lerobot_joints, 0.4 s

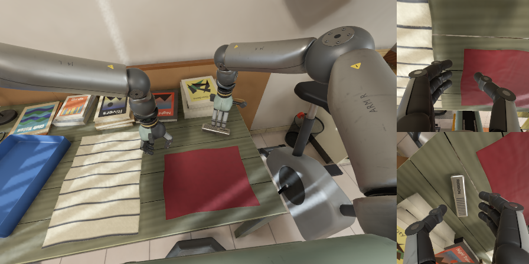R joints 104 15 -126 67 -66 24 -13, 662 -176 116, 0 -1 -100, -91 41 0, 62, tips 0 -41 145, 23 39 146, 0 39 146, -23 39 146. L joints 112 22 -124 103 -60 12 -100, 531 108 121, 1 0 -100, 2 -100 0, 42, tips 0 31 145, 23 -29 147, 0 -29 147, -23 -29 147. Torso joints 680. Base. Camera 146 -19 663, 63 -6 -77, -10 -99 -1
{"right_j1.pos": 104.3, "right_j2.pos": 15.1, "right_j3.pos": -125.7, "right_j4.pos": 67.0, "right_j5.pos": -65.7, "right_j6.pos": 23.7, "right_j7.pos": -13.2, "right_grip.pos": 49, "right_thumb_x.pos": 0.0, "right_thumb_y.pos": -40.9, "right_thumb_z.pos": 144.8, "right_index_x.pos": 23.0, "right_index_y.pos": 38.7, "right_index_z.pos": 146.4, "right_middle_x.pos": 0.0, "right_middle_y.pos": 38.7, "right_middle_z.pos": 146.4, "right_ring_x.pos": -23.0, "right_ring_y.pos": 38.7, "right_ring_z.pos": 146.4, "left_j1.pos": 111.8, "left_j2.pos": 22.0, "left_j3.pos": -124.4, "left_j4.pos": 103.5, "left_j5.pos": -59.7, "left_j6.pos": 12.3, "left_j7.pos": -99.6, "left_grip.pos": 34, "left_thumb_x.pos": 0.0, "left_thumb_y.pos": 31.2, "left_thumb_z.pos": 145.0, "left_index_x.pos": 23.0, "left_index_y.pos": -28.7, "left_index_z.pos": 146.8, "left_middle_x.pos": 0.0, "left_middle_y.pos": -28.7, "left_middle_z.pos": 146.8, "left_ring_x.pos": -23.0, "left_ring_y.pos": -28.7, "left_ring_z.pos": 146.8, "t1.pos": 680.0, "forward.pos": 0.0, "left.pos": 0.0, "turn_left.pos": 0.0}

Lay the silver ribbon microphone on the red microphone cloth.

{"right_j1.pos": 104.2, "right_j2.pos": 15.0, "right_j3.pos": -125.9, "right_j4.pos": 66.7, "right_j5.pos": -65.7, "right_j6.pos": 23.9, "right_j7.pos": -13.3, "right_grip.pos": 49, "right_thumb_x.pos": 0.0, "right_thumb_y.pos": -41.5, "right_thumb_z.pos": 144.1, "right_index_x.pos": 23.0, "right_index_y.pos": 39.0, "right_index_z.pos": 146.4, "right_middle_x.pos": 0.0, "right_middle_y.pos": 39.0, "right_middle_z.pos": 146.4, "right_ring_x.pos": -23.0, "right_ring_y.pos": 39.0, "right_ring_z.pos": 146.4, "left_j1.pos": 111.7, "left_j2.pos": 21.9, "left_j3.pos": -124.4, "left_j4.pos": 103.3, "left_j5.pos": -59.6, "left_j6.pos": 12.4, "left_j7.pos": -99.6, "left_grip.pos": 33, "left_thumb_x.pos": 0.0, "left_thumb_y.pos": 31.3, "left_thumb_z.pos": 145.2, "left_index_x.pos": 23.0, "left_index_y.pos": -28.6, "left_index_z.pos": 147.0, "left_middle_x.pos": 0.0, "left_middle_y.pos": -28.6, "left_middle_z.pos": 147.0, "left_ring_x.pos": -23.0, "left_ring_y.pos": -28.6, "left_ring_z.pos": 147.0, "t1.pos": 680.0, "forward.pos": 0.2, "left.pos": 0.0, "turn_left.pos": 0.0}
